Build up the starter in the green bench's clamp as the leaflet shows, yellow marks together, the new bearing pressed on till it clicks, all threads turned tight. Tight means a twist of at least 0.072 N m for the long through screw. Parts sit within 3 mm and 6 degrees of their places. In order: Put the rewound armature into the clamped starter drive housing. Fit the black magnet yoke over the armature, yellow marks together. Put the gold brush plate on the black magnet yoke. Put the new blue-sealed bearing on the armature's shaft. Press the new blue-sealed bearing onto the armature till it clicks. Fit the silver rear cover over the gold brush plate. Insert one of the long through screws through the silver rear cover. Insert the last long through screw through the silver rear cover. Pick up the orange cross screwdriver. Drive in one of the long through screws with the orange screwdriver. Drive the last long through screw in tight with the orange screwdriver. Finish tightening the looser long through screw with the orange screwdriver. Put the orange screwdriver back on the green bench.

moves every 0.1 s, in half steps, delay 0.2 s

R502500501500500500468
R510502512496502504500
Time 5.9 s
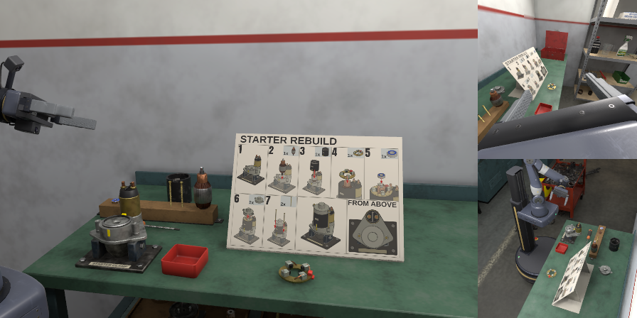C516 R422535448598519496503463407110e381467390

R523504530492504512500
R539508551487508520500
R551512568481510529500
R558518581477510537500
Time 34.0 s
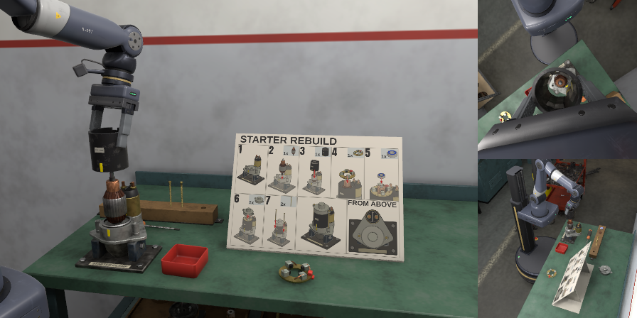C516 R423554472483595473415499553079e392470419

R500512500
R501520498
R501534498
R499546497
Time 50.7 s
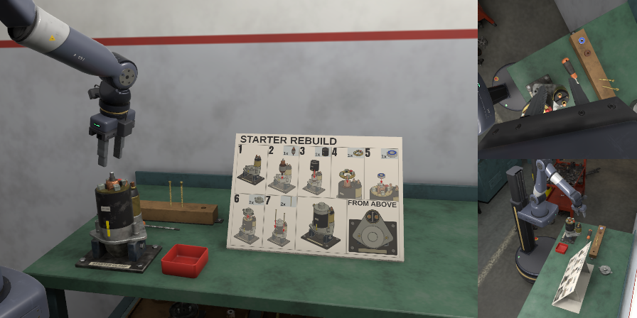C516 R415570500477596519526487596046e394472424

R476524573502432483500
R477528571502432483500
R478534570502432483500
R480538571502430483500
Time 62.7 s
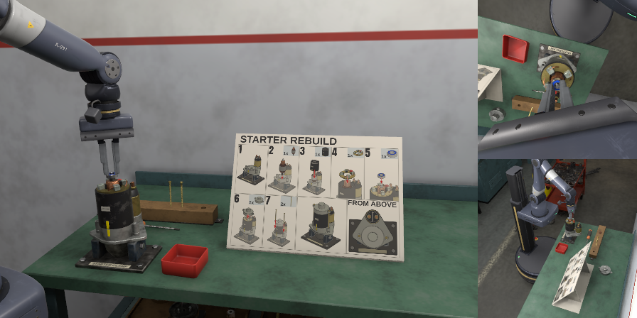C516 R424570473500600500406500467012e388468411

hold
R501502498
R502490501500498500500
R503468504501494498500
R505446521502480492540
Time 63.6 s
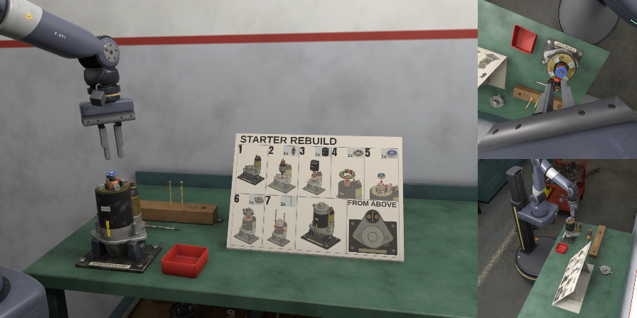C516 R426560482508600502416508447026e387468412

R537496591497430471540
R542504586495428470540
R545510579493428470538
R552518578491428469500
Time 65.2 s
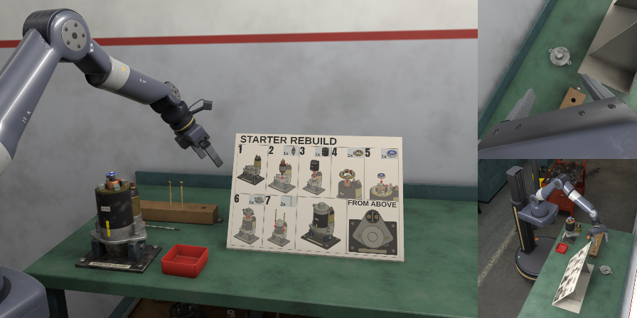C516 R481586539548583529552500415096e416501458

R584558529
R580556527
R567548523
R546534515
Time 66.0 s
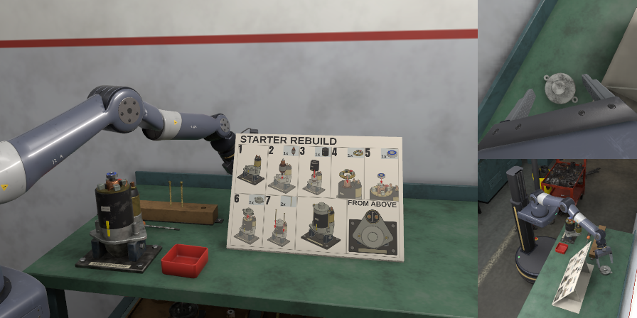C516 R508607550548583529552500415096e432534467

hold
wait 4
R499496497
hold
hold
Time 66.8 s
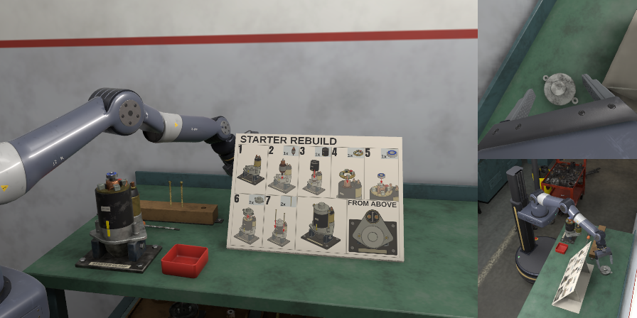C516 R508607550548583529552500415096e432533467

R498498499
hold
R498500499500500500469
R499514502500504500500
R502530505500508500500
R500538504500506500500
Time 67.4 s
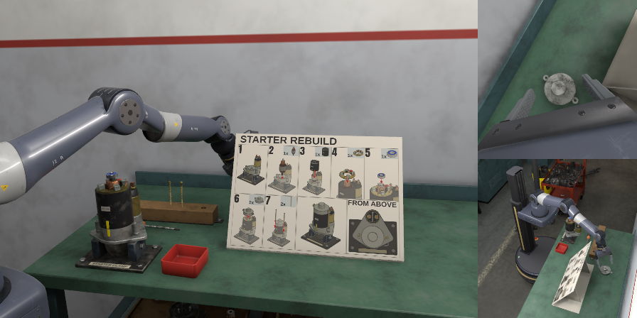C516 R508607550548583529551500414088e432535468

R500532500
R499522497
R499516497
R498508499
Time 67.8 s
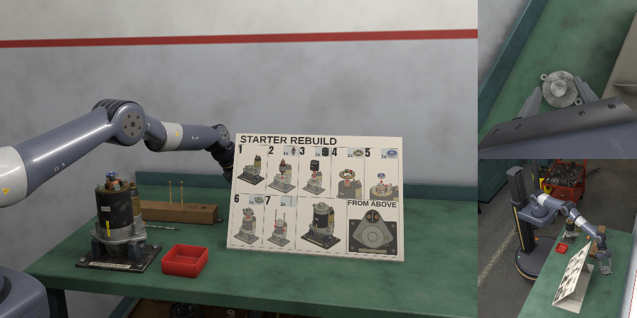C516 R508615551549583527549500413065e432541469

hold
R501498498
R501498498500500500460
R499498497500500500460
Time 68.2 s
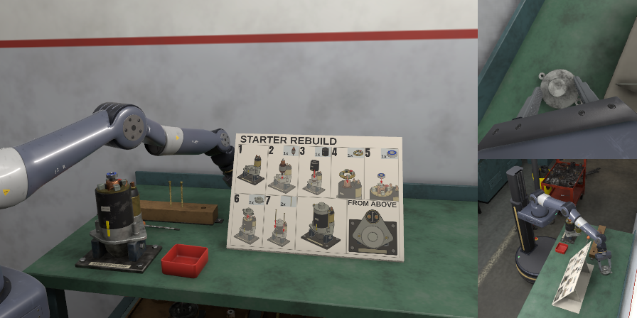C516 R508617551549583527549500413065e432542469

R498498499500500500460
R498496499500500500460
R499498497500500500460
R499498497501500498463
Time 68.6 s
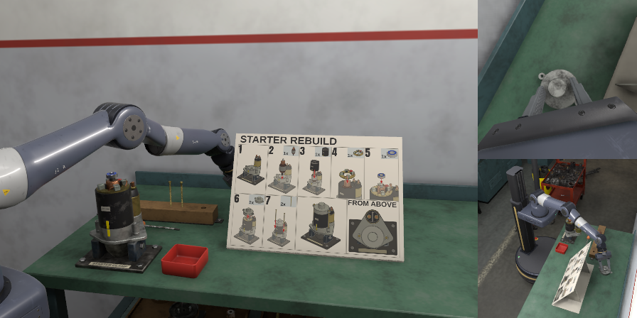C516 R508617551549583527549500413042e432542469

hold
R501498498500500500500
hold
hold
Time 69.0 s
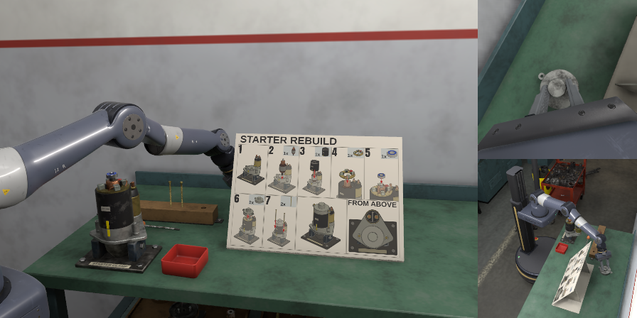C516 R508616551550582528549500413035e432541469

R498498499
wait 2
R493484496
R482466491
R463444484
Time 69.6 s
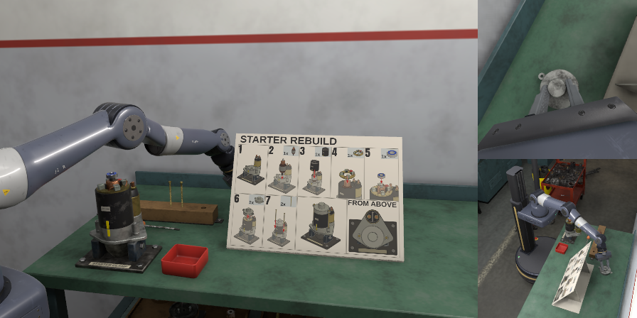C516 R508616551549583527548500413035e432540469

R445432476
R433422473
R432424470
R432422470
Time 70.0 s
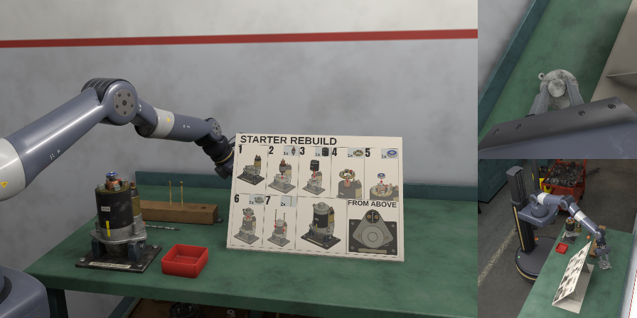C516 R499604547550582528549500413035e425519465

R431420472
R432422470
R430420469
R432422470
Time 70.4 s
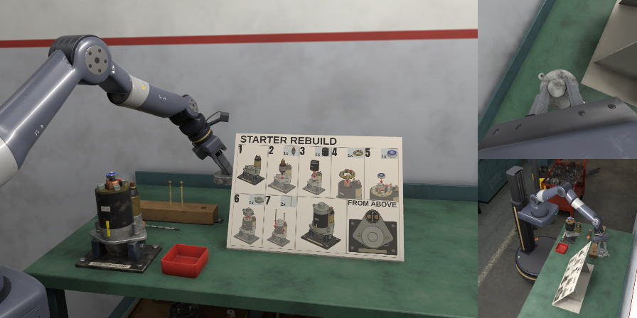C516 R484587541549582528549500413035e415500457

R431420472
R431420472
R434424471501504503500
R440432472508518511500
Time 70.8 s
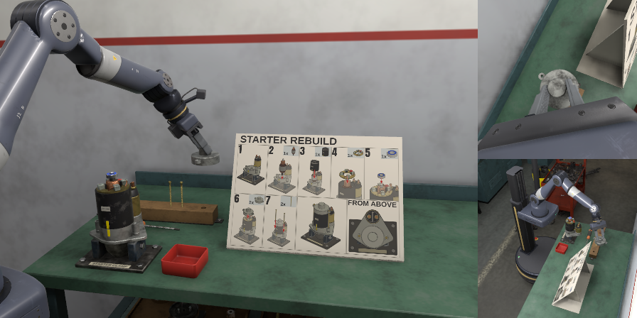C516 R469570535549582528549500413035e404486447

R446440473515534519500
R455454475519550525500
R462464474523560530500
R467472472525564531500
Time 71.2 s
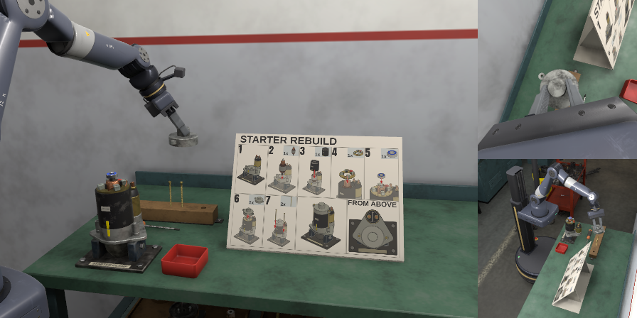C516 R456556529546585525532511406035e397479439

R471476469525566531500
R472480470522566531500
R473482469520566531500
R474484467519568530500
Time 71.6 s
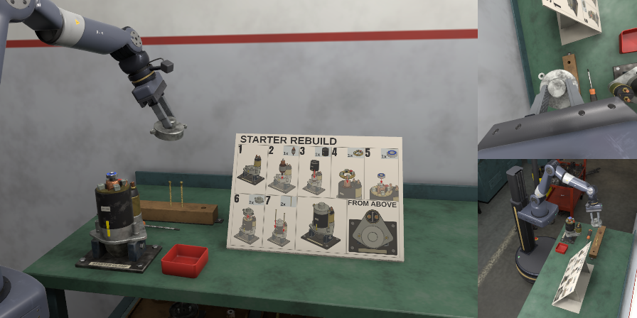C516 R449551523537591521480530407035e395476434

R476486468517568529500
R476488468517568529500
R479490467517568529500
R479490467515570528500
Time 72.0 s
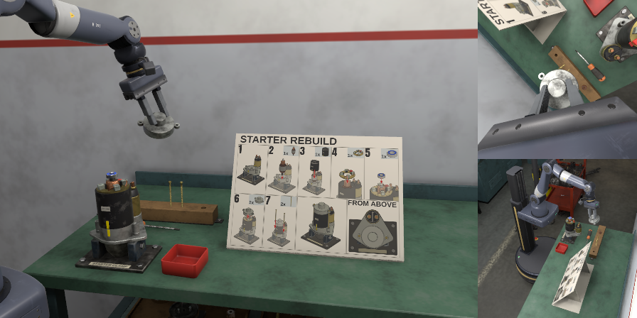C516 R443548516526595518431531435035e394474429

R479492467512570529500
R481494466511568528500
R481496466511568528500
R481496466508568529500
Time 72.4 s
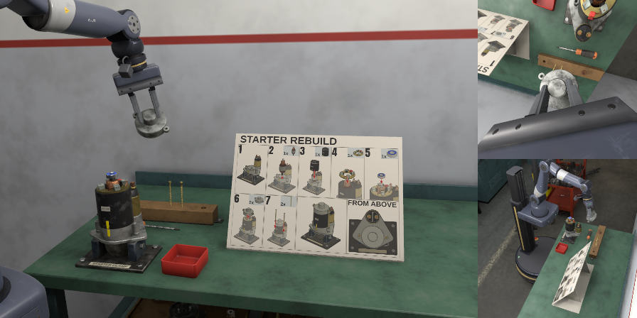C516 R438546509514598517403517483035e393472424

R483496467506568528500
R483498467505570530500
R483500467505570530500
R483500467503570530500
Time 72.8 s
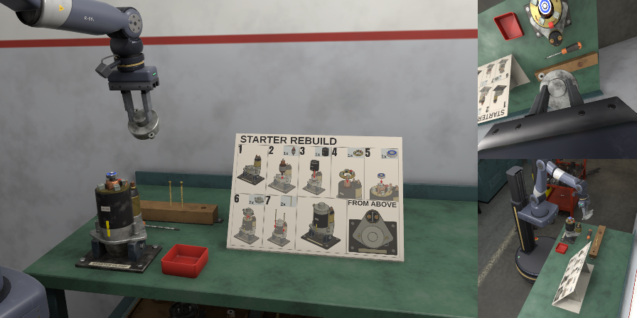C516 R435546503504598519404498528035e392471420

R483500467503570530500
R486502466500568531500
R484504465499568533500
R486504466497566532500
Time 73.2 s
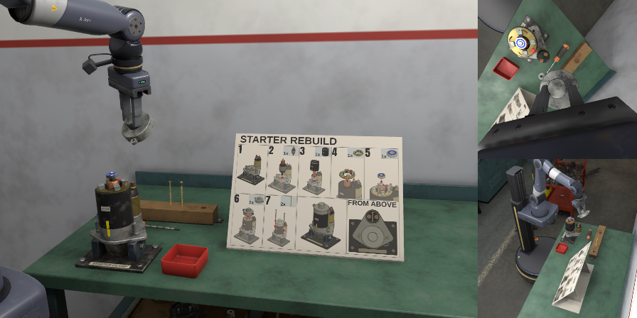C516 R431546495490597523440476577035e390469413

R487506464497566532500
R487508464496566534500
R486510461494566535500
R486512461493566537500
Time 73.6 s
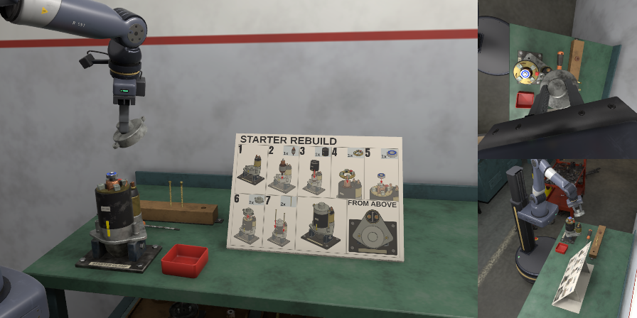C516 R428548488479593529492469595035e388468408

R488514462493564537500
R489520461490564538500
R489524463491558536500
R491528473493550532500
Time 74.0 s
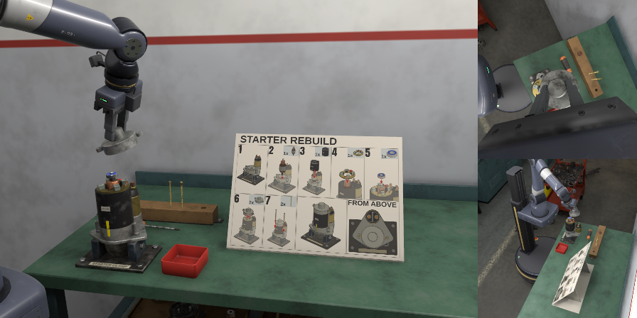C516 R425551480470588537546480586035e386467403

R496528482494538526500
R498524490495522515500
R498518495496512507500
R498510499
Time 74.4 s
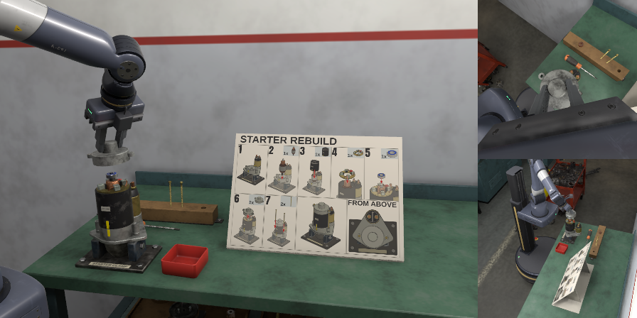C516 R424557474464583543575498566035e387467403

hold
hold
hold
hold
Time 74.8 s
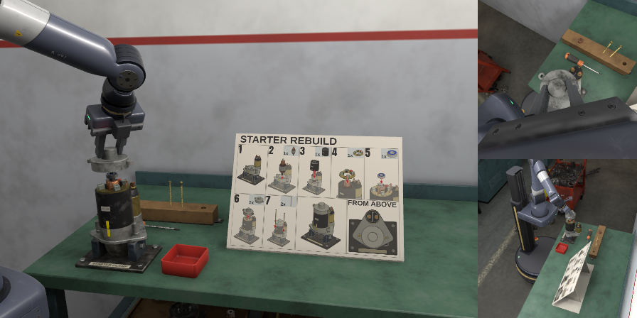C516 R423559474464583543578500563035e387467403

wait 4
R503500499502500501500
hold
hold
hold
R500508500
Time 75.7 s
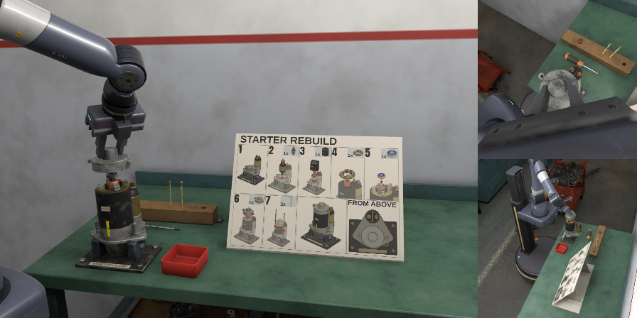C516 R424559474464582544577500563035e388467403

R501516498497500501500
R501518498
R503516499
R500518500
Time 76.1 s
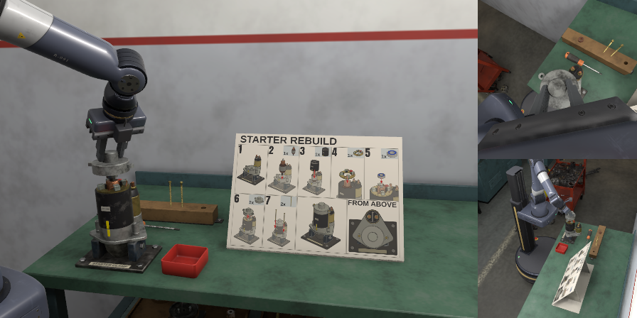C516 R424562474464583543577501563035e389468405

R500524500
R501528498
R501530498
R500524500
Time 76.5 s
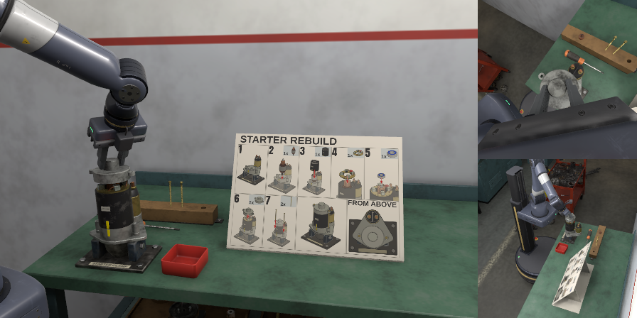C516 R424567474464583543577501563035e392468407

R500518500
R500512500
R500508500
R500508500
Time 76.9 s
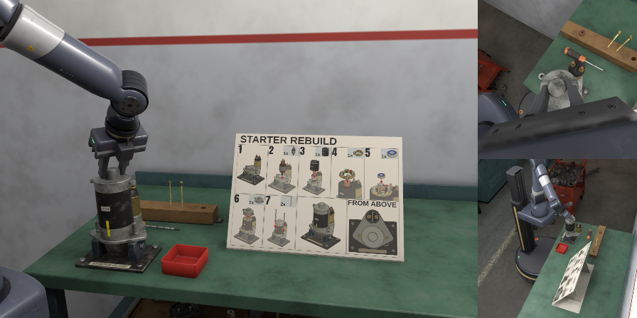C516 R424571474464583543577501563035e394469408

hold
hold
R501504498
R501504498497502501515
R501502498
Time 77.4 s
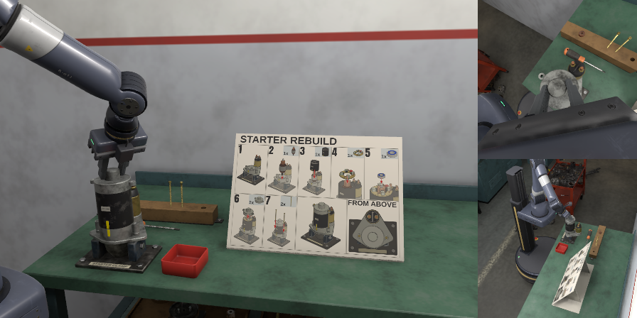C516 R424571474464582544577500563035e394469408

hold
hold
hold
hold
R500476500500498500500
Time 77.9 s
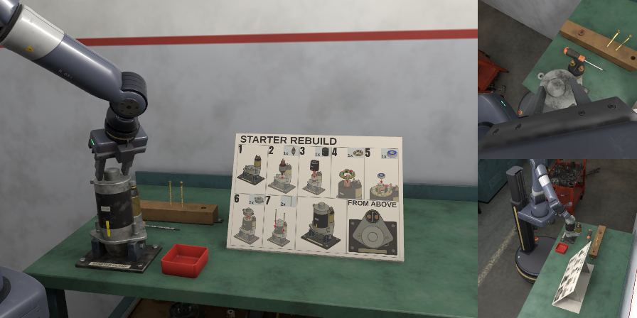C516 R424572474464583543578501563050e394469408

R502452505498498499490
R515448532494494495500
R531460563490488493500
R541478583485484490500
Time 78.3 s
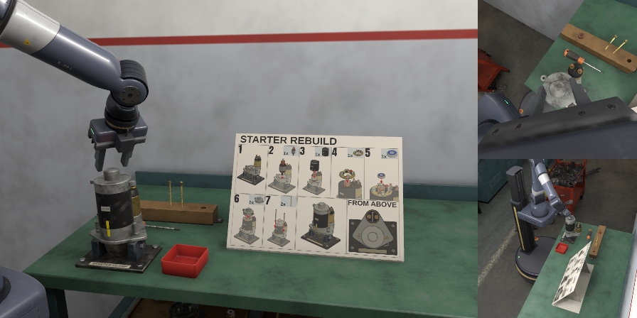C516 R425564477465584540576501565040e392468407

R546496591484482487500
R547508593483482485500
R546516591482484482500
R548524592481484479500
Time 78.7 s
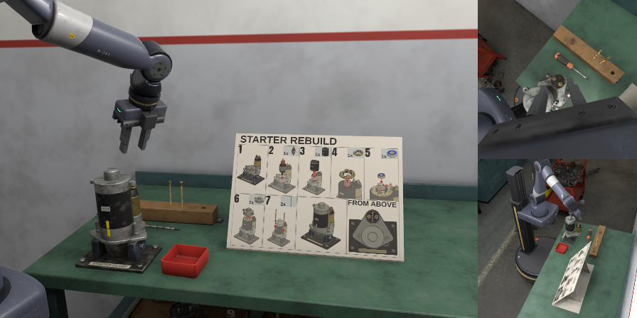C516 R435562496468591525567503574040e402474423

R549530590482484478500
R548538587485486477500
R543544583488490476500
R542556577489492477500
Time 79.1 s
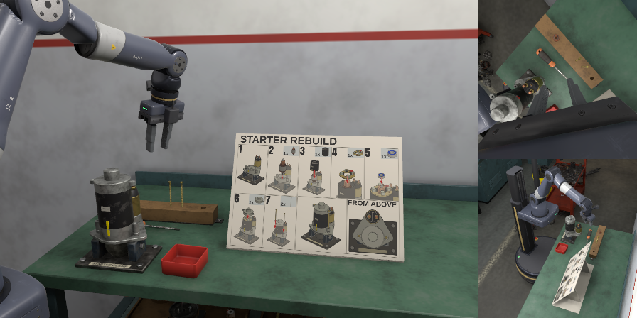C516 R445568516482598509559504581040e411486443

R536564566490494479500
R527566545493494483500
R515558523497496487500
R507542508
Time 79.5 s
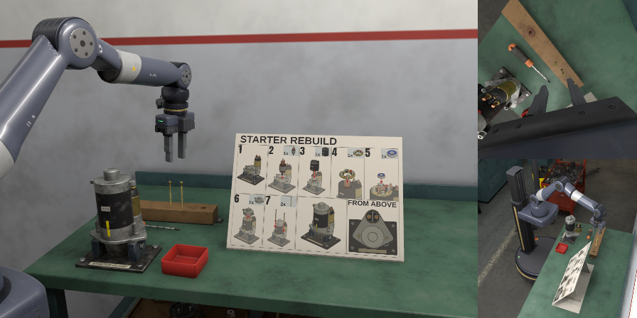C516 R452582531496600499554502584040e415501459

R504528502502500496500
R501514498501500498500
hold
hold
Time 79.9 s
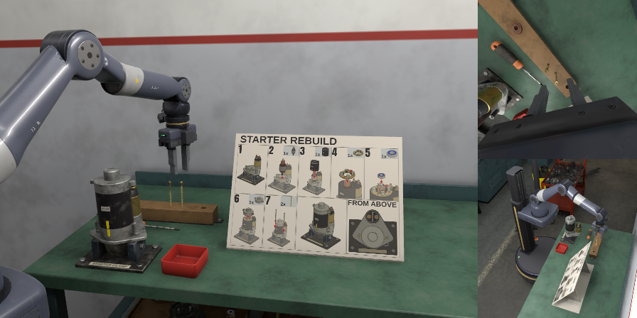C516 R453589532500600500554500584040e415504461

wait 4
R499496497
hold
hold
hold
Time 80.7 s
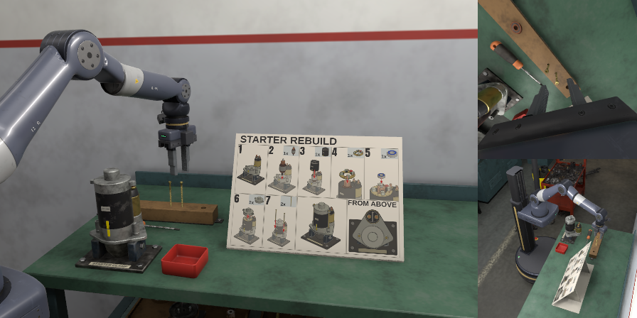C516 R453589532500600500554500584040e415504461

R499502493500484500500
R499508488500468500500
R501512489500452500500
R499514493500440500488
R498514495500438500500
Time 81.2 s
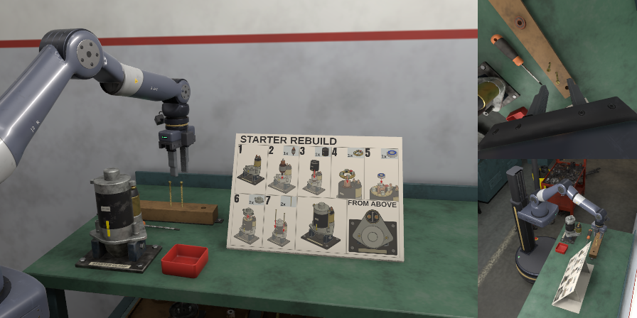C516 R453590530500600499539501592040e415503461

R498514495500444500500
R500514496502458501500
R501512498502472501500
R501512498500486500500
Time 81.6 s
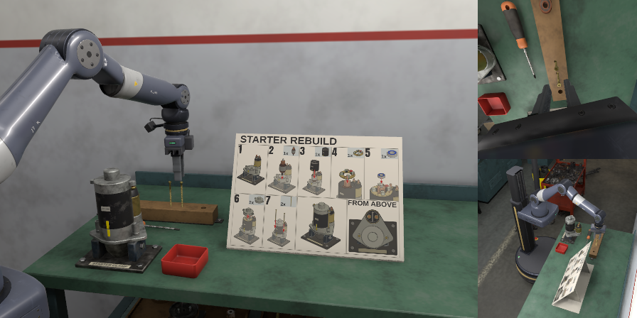C516 R453594530500600500496500600028e415504461

R498512499500496500472
R498508499
hold
hold
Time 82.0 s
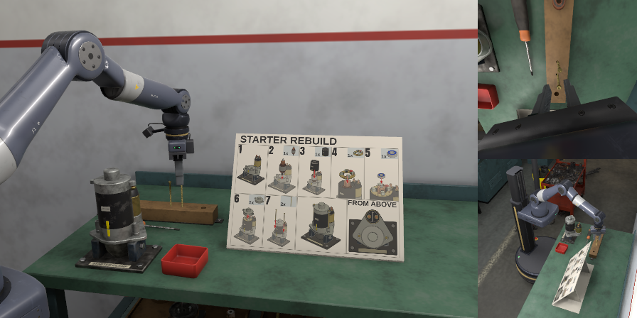C516 R453597530500600500487500599019e415505461

hold
hold
hold
hold
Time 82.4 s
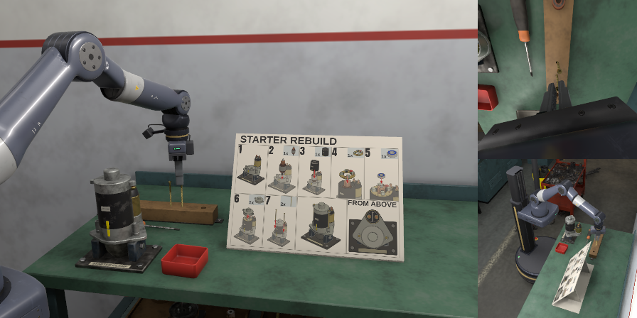C516 R453597530500600500487500599007e415505461

R499480497
R500460500
R499434502500502500500
R496414500
R486404488500504500500
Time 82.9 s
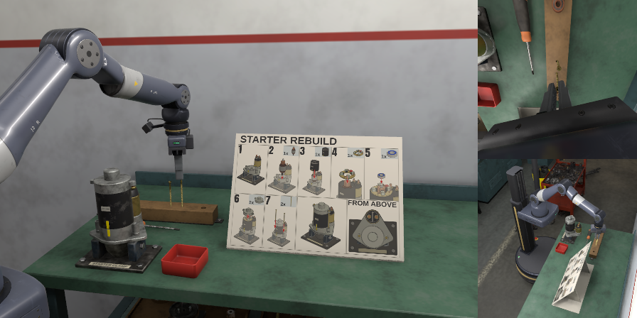C516 R453589530500600500487500599007e414502460

R479402476503508499500
R470406462502510501500
R462414451502510501500
R454422441502512501500
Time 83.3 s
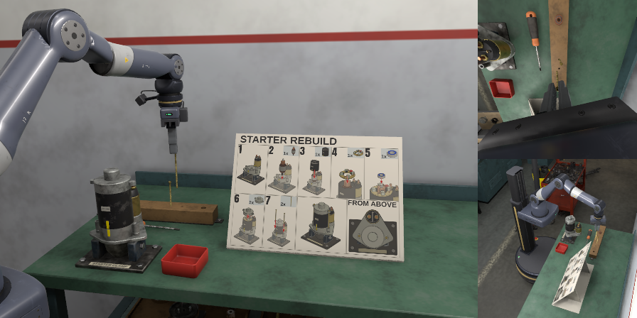C516 R449568526500600501492499600007e409492452

R450430434502512501500
R448440431500512500500
R445446427500512500500
R445452423502512501500
